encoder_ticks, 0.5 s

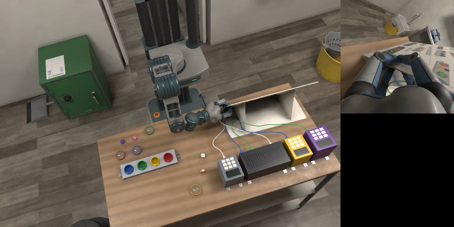R joints 29 -28 51 124 -66 23 -16, 401 204 881, -33 85 -40, 88 43 18, 4, tips 0 -10 156, 9 0 157, 0 13 155, -11 0 156. Torso joints 575. Base. Camera 1169 -155 2186, -53 4 -84, 26 96 -12
2378,1731,2625,3464,1295,2304,1863,4,0,-10,156,9,0,157,0,13,155,-11,0,156,575,0,0,2048

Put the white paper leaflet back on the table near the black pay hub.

2474,1776,2631,3415,1310,2473,1825,0,3,20,133,-30,-9,123,9,-8,142,21,-10,132,575,0,0,2048
